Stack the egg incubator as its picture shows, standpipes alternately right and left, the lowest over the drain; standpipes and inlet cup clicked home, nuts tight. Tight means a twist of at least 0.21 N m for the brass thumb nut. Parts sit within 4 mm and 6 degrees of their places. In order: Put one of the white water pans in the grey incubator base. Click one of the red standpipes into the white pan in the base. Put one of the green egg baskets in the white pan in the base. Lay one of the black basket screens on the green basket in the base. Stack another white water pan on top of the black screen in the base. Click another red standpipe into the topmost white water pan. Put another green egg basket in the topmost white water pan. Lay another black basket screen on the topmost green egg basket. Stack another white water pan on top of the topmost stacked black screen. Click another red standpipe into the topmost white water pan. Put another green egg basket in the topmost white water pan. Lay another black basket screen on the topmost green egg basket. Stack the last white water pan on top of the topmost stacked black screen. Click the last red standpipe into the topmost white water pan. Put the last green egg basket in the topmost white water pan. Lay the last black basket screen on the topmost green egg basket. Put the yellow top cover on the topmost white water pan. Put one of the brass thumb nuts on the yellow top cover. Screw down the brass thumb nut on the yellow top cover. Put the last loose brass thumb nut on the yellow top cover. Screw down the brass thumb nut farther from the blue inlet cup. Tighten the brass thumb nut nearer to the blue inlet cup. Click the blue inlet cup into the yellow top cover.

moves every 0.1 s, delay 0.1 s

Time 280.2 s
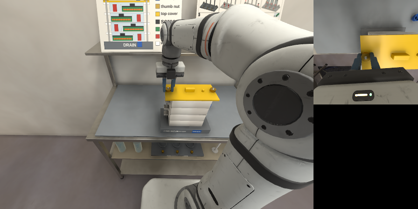C543 R519582361501600501599499490025e542518272 E501543

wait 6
R500501500
hold
hold
R500501500500516500500
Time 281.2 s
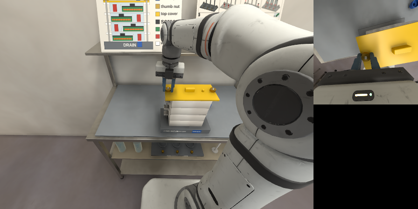C543 R519582361501600501599500485025e542518272 E501543

R500501500500529500500
R500501500500525500500
hold
hold
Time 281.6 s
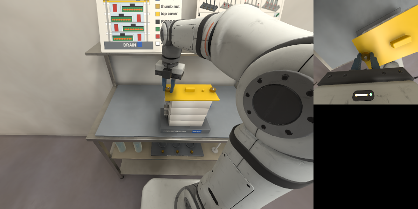C543 R519582361501600501591500459025e542518272 E501543

hold
R500501500500517500500
R500501500500530500500
R500501500500526500500
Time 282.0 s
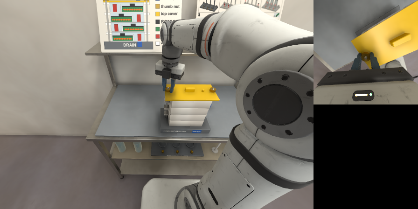C543 R519582361501600501585500447027e542518272 E501543

hold
R500500500
hold
R500500500500503501500
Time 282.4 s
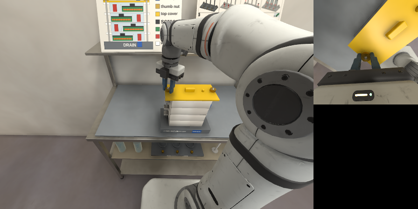C543 R519582361501600501576500435027e542518272 E501543

R500500500500513501500
R500500500500521500515
R500500500500517500507
hold
